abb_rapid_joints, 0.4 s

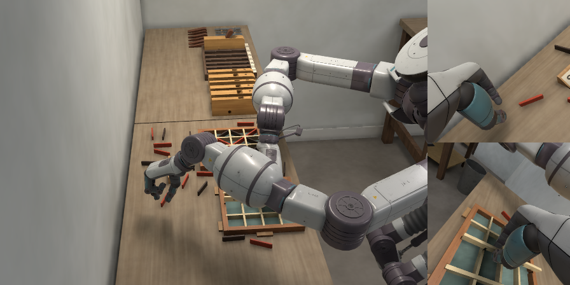R joints 125 34 -88 112 88 -51 -5, 654 105 47, 12 5 -99, 13 99 7, 0, tips 22 45 153, 25 67 155, 9 55 84. L joints 122 32 -78 74 65 -63 31, 992 120 82, 7 -2 -100, -97 24 -7, 5, tips 21 -40 153, 23 -76 155, 9 -54 92. Torso joints 303. Base. Camera 898 1373 1109, -5 -83 -55, -100 7 -2
T_ROB_R: MoveAbsJ [124.6,34.0,-87.7,112.4,87.6,-50.9,-5.2], vmax, fine, tool0;
T_ROB_R: g_MoveTo 0.0;
T_ROB_R: Set_thumb [22.2,45.3,153.2];
T_ROB_R: Set_index [24.9,67.5,155.1];
T_ROB_R: Set_middle [9.0,54.5,83.5];
T_ROB_L: MoveAbsJ [121.6,32.0,-78.0,74.1,64.7,-62.5,31.0], vmax, fine, tool0;
T_ROB_L: g_MoveTo 4.8;
T_ROB_L: Set_thumb [21.2,-39.9,153.2];
T_ROB_L: Set_index [23.5,-76.2,155.4];
T_ROB_L: Set_middle [8.7,-53.9,92.5];
Set_torso [302.5];
Set_base [0.0,0.0,0.0];

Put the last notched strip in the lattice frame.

T_ROB_R: MoveAbsJ [123.7,34.0,-87.6,111.9,88.8,-50.9,-5.6], vmax, fine, tool0;
T_ROB_R: Set_thumb [23.5,50.2,152.0];
T_ROB_R: Set_index [25.7,62.3,153.4];
T_ROB_R: Set_middle [9.0,54.5,83.4];
T_ROB_L: g_MoveTo 4.7;
T_ROB_L: Set_thumb [21.0,-39.7,152.8];
T_ROB_L: Set_index [23.2,-76.1,155.3];
T_ROB_L: Set_middle [8.7,-53.9,91.9];
